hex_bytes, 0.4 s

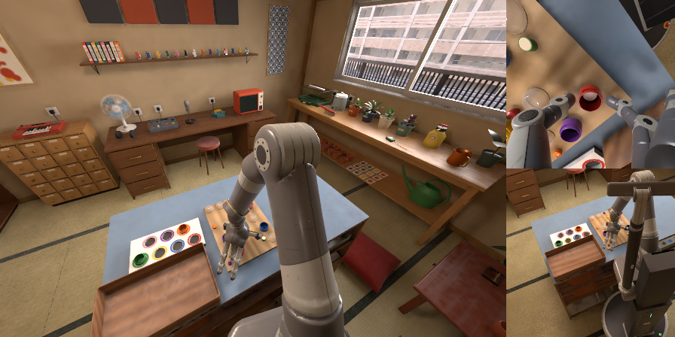R -65 802 436, -1 100 -3, -35 -3 -94, 54, tips 0 -39 176, 30 124 157, 0 38 178, -30 124 157. Base. Camera 854, 0 61 79, 100 0 0

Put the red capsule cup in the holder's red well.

800800800800800800BC380085A8008008008008007997F7800800800800800800
